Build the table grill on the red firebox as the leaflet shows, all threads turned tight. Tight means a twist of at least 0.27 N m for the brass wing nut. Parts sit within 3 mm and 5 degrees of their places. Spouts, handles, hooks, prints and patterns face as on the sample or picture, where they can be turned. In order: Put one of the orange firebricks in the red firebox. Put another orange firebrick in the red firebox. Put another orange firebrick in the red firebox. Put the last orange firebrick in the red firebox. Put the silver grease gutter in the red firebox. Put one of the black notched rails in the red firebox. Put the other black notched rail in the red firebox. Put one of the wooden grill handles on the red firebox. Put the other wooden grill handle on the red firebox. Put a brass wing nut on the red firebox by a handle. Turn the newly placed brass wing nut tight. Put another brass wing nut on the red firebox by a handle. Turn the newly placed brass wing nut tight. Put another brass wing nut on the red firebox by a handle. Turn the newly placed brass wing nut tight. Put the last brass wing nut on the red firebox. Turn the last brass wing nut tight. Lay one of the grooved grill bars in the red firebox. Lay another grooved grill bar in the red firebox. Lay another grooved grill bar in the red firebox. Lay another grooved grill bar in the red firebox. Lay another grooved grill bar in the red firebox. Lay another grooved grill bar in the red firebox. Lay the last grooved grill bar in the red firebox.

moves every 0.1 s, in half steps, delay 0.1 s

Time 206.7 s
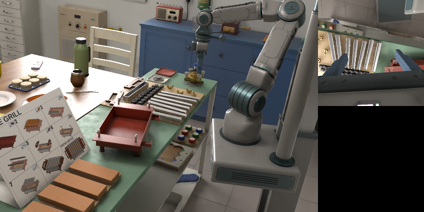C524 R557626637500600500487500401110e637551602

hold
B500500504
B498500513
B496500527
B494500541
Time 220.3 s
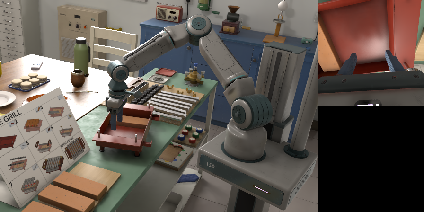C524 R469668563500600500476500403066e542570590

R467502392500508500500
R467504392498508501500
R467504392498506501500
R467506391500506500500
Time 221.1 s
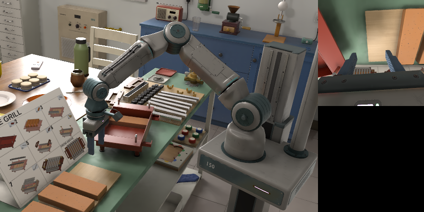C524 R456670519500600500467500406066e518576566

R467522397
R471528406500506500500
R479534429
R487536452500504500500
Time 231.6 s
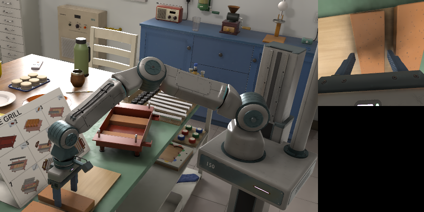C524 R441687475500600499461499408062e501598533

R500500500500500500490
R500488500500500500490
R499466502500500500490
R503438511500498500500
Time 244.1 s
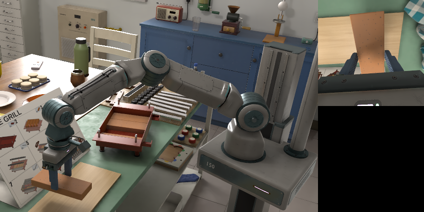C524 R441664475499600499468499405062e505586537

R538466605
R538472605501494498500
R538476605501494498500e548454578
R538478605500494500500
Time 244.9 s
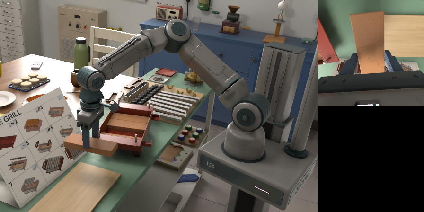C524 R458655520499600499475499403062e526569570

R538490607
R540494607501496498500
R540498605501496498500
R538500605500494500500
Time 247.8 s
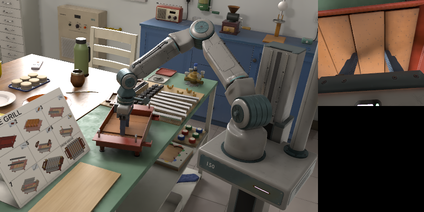C524 R478680577499600500485499401062e551576601

hold
hold
R500500500500500500512
hold
hold
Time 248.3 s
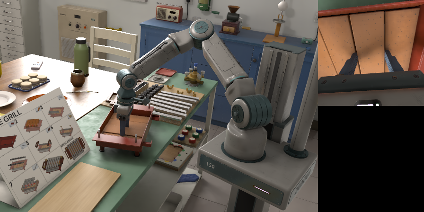C524 R478680577499600500485500401074e551576601

hold
R500496500
R500474500
R501448496500498500500
R503422482500492500500
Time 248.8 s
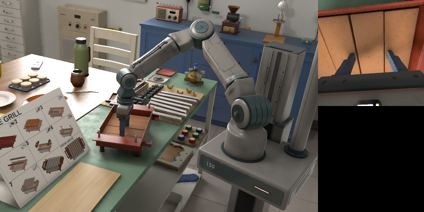C524 R478677577499600499485499401074e553574600

R506410464500486500500
R508408444500482500500
R511416426500480500500
R514428410501478498500
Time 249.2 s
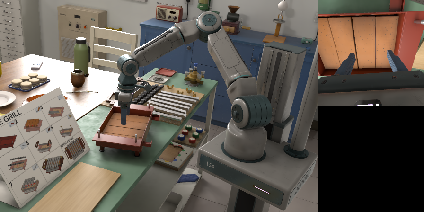C524 R480659569499600500495500400074e557564595

R514436402501476498500
R514446396500474500500
R514452396498474499500
R515460392498474499500e482484470
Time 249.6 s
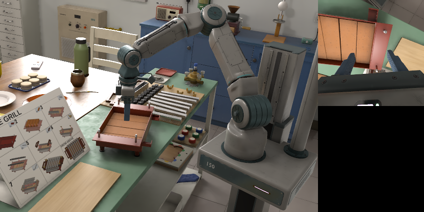C524 R482647549499600500512500401074e556557587

R515464392500474500500e476488468
R516470388500474500500e471488463
R516472388500472500500
R516476386498472499500
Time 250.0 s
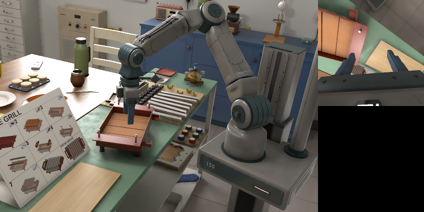C524 R486640527500600500530500405074e550555579

R516480386498472499500
R516484386500474500500
R516488386500474500500
R516492386500472500500
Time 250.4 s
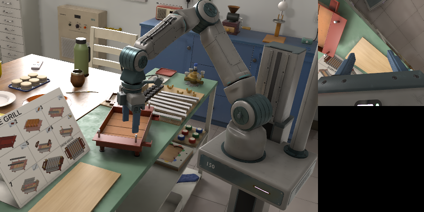C524 R489636501500600500550500413074e542553568

R516496386498472499500
R516502388498472499500e443518438
R514510394500476500500
R511520418500480500500
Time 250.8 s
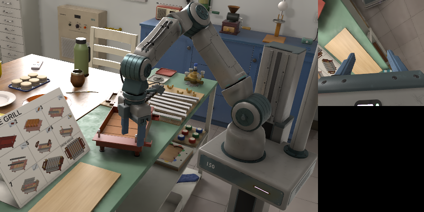C524 R492635481500600499564499423074e531556555

R508524444500486500500
R505518474
hold
hold
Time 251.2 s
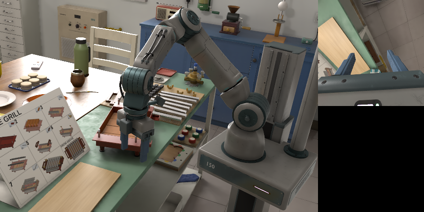C524 R494639471500600500570500429074e526558550

hold
hold
B499500500
B492500502
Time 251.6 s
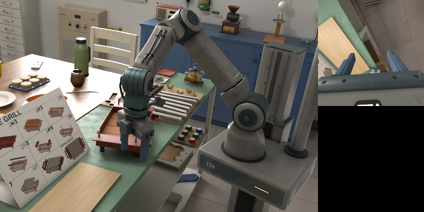C524 R494639471500600500570500428074e527558550

R500500500 B480500506
B464500510
B451499514
B441499516
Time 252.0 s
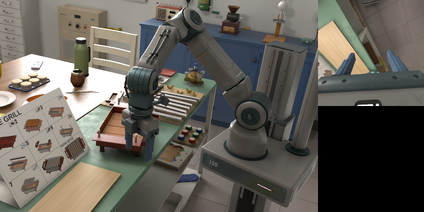C524 R503640478500600500571500430074e534558558

B437499517
B436499515
B440499515
B447499513
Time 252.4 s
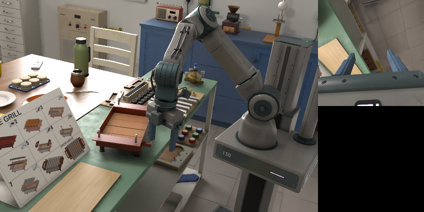C524 R519639492500600500574500433074e549558575

B459500510
B473500506
B488500503
B497500497
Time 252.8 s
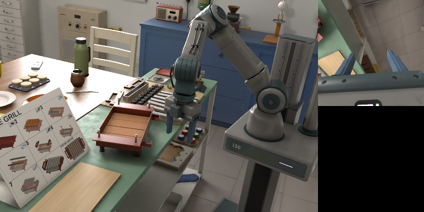C524 R530639502500600500576500435074e556558584

B500500487
B499500475
B497500463
B496500454
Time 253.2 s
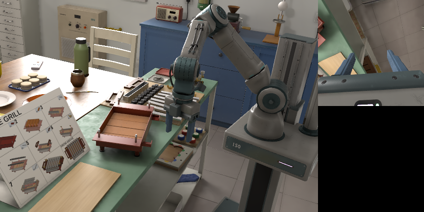C524 R527639506500600500573500432074e557558588

R499500502 B495500446
B494500439
R499500502 B493500431
B493500425
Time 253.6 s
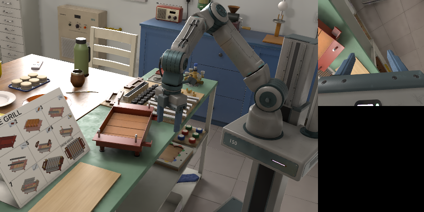C524 R518639525500600500562500422074e560558602

B493500419
B492501416
B492501413
R499498502 B492501412
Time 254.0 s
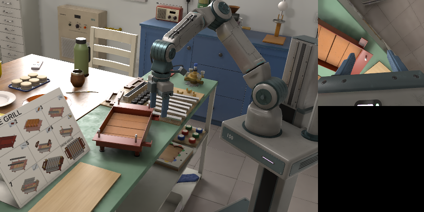C524 R511639554500600500543500410074e569558621

B492501411
B492501412
B492501415
B492501420
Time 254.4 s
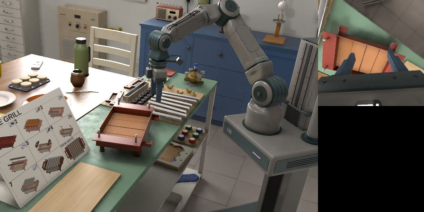C524 R510639587500600500520500402074e583558637

B493500425
B494500431
B494500437
B495500445
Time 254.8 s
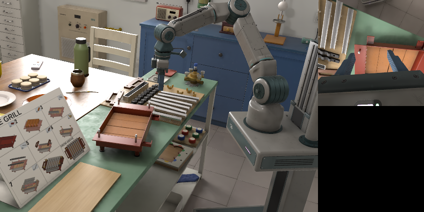C524 R515639614500600500499500400074e596558648

R501500498 B495500454
B497500464
B497500475
R501500498 B499500485
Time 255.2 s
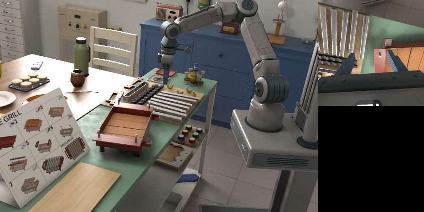C524 R522639630500600500487500401074e605558652

R499500498 B501500492
B509500488
B520500473
B533499454
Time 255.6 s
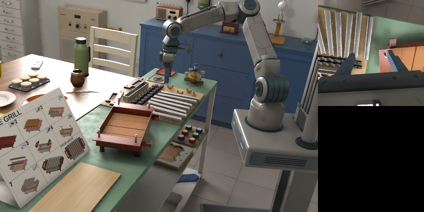C524 R521639633500600500483500401074e604558654

R497502503 B544498438
B551497429
B553496427
R502500501 B551497429
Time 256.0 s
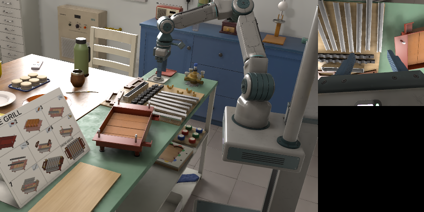C524 R512639660500600500464500407074e598558662

B546497437
B538498450
B526499464
R501498498 B513499484
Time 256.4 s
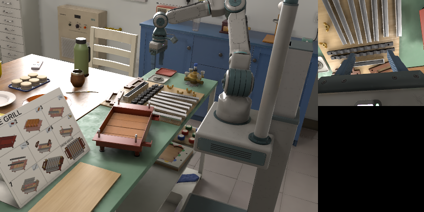C524 R509639680500600500451500413074e594558670

R501498496
hold
R498500499
hold
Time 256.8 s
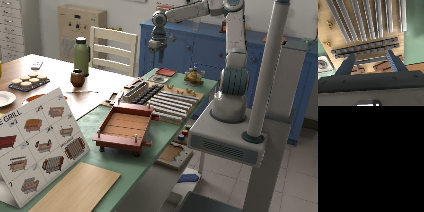C524 R509639681500600500450500414074e594558671

hold
hold
B500500500
R499496502
R501490504501504502500
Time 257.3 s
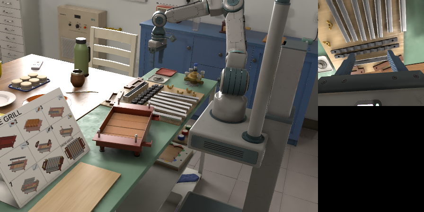C524 R509639681500600500450500413074e594558671

R500480506503506505500
R502470509507508506500
R501460511508510509500
R502452513508514509500
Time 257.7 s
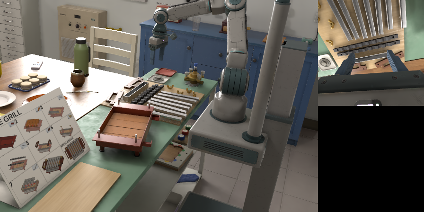C524 R509632683495600504444501417074e596555667

R504446516509516511500e519464457
R502438515511518512500e519458447
R501432513513518514500e519456441
R501426513515520515500
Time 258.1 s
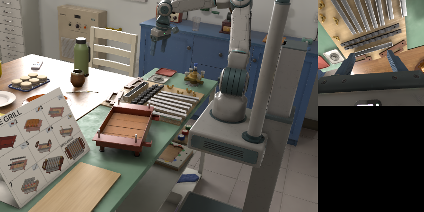C524 R509621686488599512435502424074e600547657

R501424511516522515500
R500422506518522516500e508456421
R495422503518522516500e500454413
R492424500519524514500e491456408
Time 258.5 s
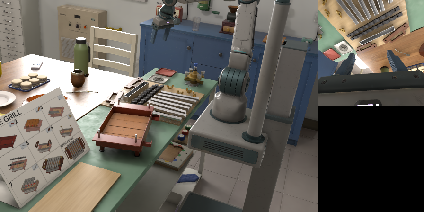C524 R509606688481595526424503435074e602539642

R487428496519524514500e482462405
R483434493519524514500e472466402
R476444491521522512500e460470401
R469456491520522510500e447476403
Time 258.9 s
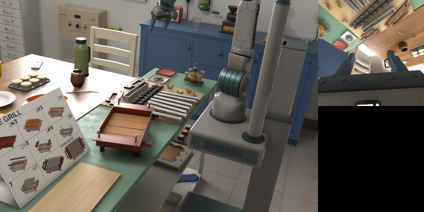C524 R506592687478588542414503449074e597531623

R463472491518522509500e433484408
R458486494517522507500
R457500498513522506500e416500430
R458510500509522505500e419508448
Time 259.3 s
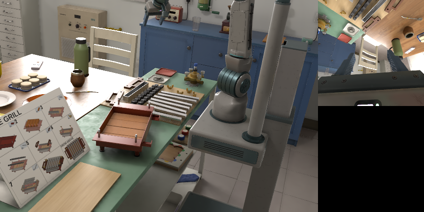C524 R497589685481581555407503463074e582529605

R465520506503520503500e425512470
R469528508498518499500e431514486
R472538511494520498500e432516499
R473550513492520500500e431518507
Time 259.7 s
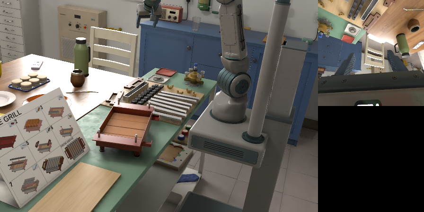C524 R491595687489582557403503477074e567532602

R474560517490520499500e435520517
R475568522488518499500e436522527
R481576524485520500500e439526537
R485580525484520499500e446528543
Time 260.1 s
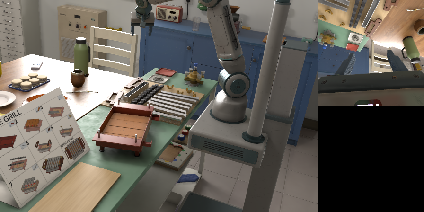C524 R486609691497586551400503491074e554537607

R488584526483520501500e450528550
R492586527481520501500e457528556
R497586526480520503500e462530560
R500584523479520502500e470532562
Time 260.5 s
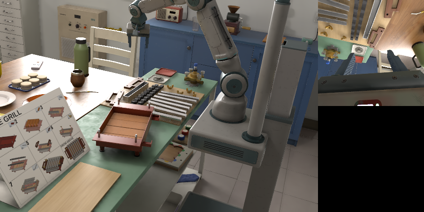C524 R484626696504592539400502505074e544543618

R502582521478520504500e475532564
R505578520478520504500e483530566
R507572519480520505500e490528564
R506566516479520507500e495528561
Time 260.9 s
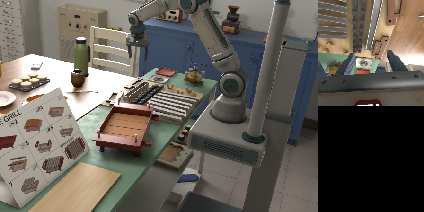C524 R485642700506597524402501519074e540549631

R506560514481518507500e498526558
R507554512481516507500e501524554
R507546510484516506500e504522549
R507540510486516506500e506522543
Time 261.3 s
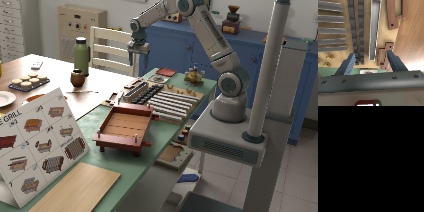C524 R487654703504599509405501533074e540554642

R506534508488512505500e507520540
R504526507488510505500e507516533
R503522505490508505500e506512529
R503516505493508504500e507510521
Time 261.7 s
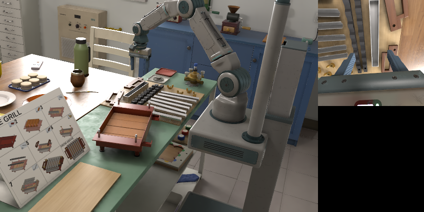C524 R487659704501600502408500539074e542558649

R503512503495506503500e504508514
Re502504509
hold
R500500500
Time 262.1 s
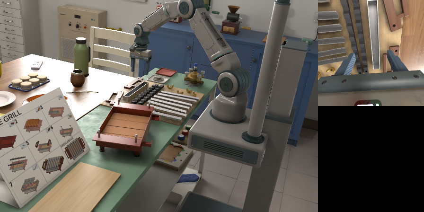C524 R488661705500600500409500541074e543559651

hold
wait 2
R500512500500500500460
R500524500500500500460
R500538500498500499460
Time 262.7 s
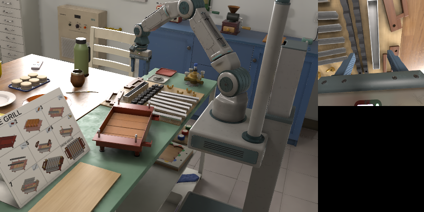C524 R488662705500600500409500541054e542559651

R500544500498500499477
R502556501
R500562500
R500564500
